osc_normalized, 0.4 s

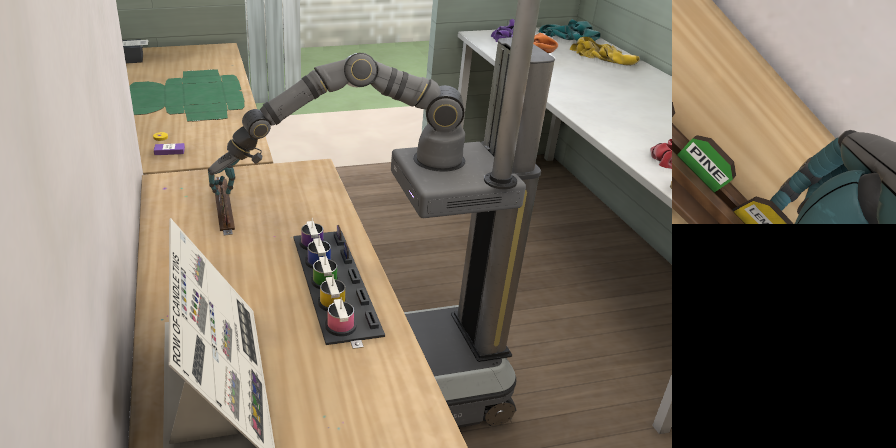R 687 -21 44, 0 0 -100, 100 0 0, 8, tips 12 24 105, 13 53 105, 5 37 63. Base. Camera 745 1657 971, -19 -83 -53, -98 22 1

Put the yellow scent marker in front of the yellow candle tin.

[0.000, 0.000, 0.000, 0.000, 0.000, 0.000, 1.00, -0.001, 0.037, 0.005, 0.002, -0.024, 0.000, 0.000, 0.000, 0.000, 0.000, 0.000, 0.000]
